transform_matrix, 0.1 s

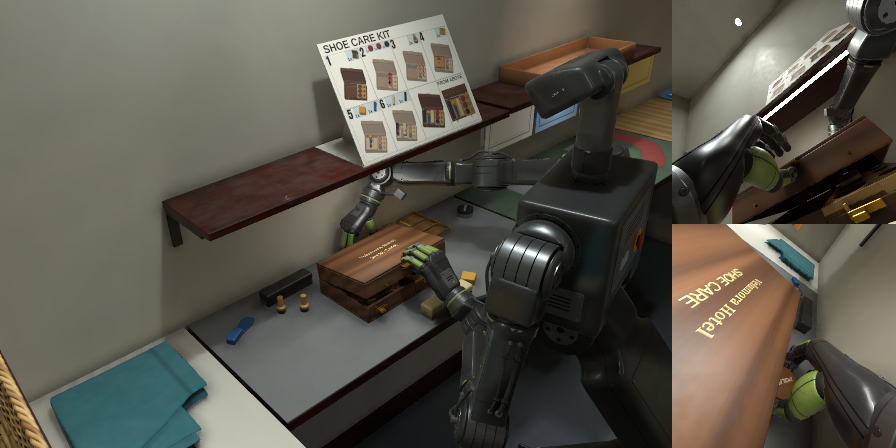R 615 -96 29, -9 4 -100, 31 95 1, 43, tips 15 16 124, 24 74 125, 6 73 125, -10 43 56, -22 42 51. L 400 -19 118, 96 -20 -17, -17 3 -98, 23, tips 15 -26 125, 21 -64 125, 4 -64 125, -13 -65 121, -28 -67 109. Base. Camera -245 1056 913, 56 -68 -48, -79 -60 -6
right matrix: -0.948 0.305 -0.088 0.615 0.304 0.952 0.035 -0.096 0.095 0.007 -0.995 0.029; gripper: 0.043; thumb: 0.015 0.016 0.124; index: 0.024 0.074 0.125; middle: 0.006 0.073 0.125; ring: -0.010 0.043 0.056; little: -0.022 0.042 0.051
left matrix: -0.205 -0.172 0.964 0.400 -0.979 0.034 -0.202 -0.019 0.002 -0.985 -0.175 0.118; gripper: 0.023; thumb: 0.015 -0.026 0.125; index: 0.021 -0.064 0.125; middle: 0.004 -0.064 0.125; ring: -0.013 -0.065 0.121; little: -0.028 -0.067 0.109
base: 0.000 0.000 0.000

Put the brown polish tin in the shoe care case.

right matrix: -0.948 0.305 -0.089 0.615 0.303 0.952 0.035 -0.098 0.096 0.006 -0.995 0.034; gripper: 0.028; thumb: 0.017 0.037 0.120; index: 0.023 0.064 0.123; middle: 0.006 0.062 0.121; ring: -0.011 0.044 0.055
left matrix: -0.205 -0.171 0.964 0.400 -0.979 0.035 -0.202 -0.019 0.001 -0.985 -0.175 0.118; gripper: 0.022; thumb: 0.016 -0.027 0.124; middle: 0.003 -0.065 0.125
